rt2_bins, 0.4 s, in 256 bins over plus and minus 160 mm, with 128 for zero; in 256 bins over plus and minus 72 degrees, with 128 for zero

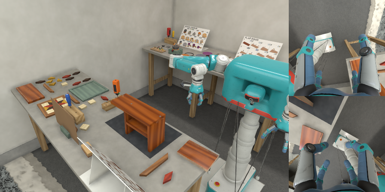R 381 -242 258, -1 0 -100, -96 29 1, 60, tips 0 -36 123, 37 0 123, 0 37 123, -37 0 123. L 384 241 263, 1 0 -100, 85 53 0, 126, tips 0 73 124, 73 0 123, 0 -73 123, -73 0 123. Base. Camera 1348 331 967, -58 -62 -52, -72 69 -2

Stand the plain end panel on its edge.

0 141 133 116 128 133 105 91 128 118 128 138 128 128 128 138 128 118 128 128 144 108 115 127 129 104 27 128 119 128 119 128 128 128 137 128 138 128 128 128 128 128
